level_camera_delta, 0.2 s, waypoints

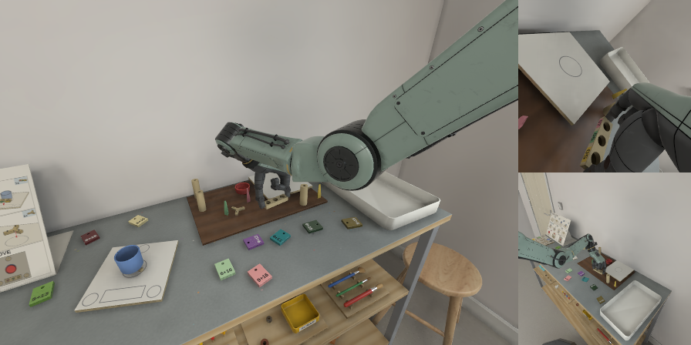R 33 434 644, 10 98 -16, 85 0 53, 56, tips 20 5 149, 20 107 150, 8 53 77, -13 50 69. Base. Camera 500, -2 46 89, 100 5 0

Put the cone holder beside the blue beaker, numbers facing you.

R476491482500481500486t500515500i501485500m500501499r500502499
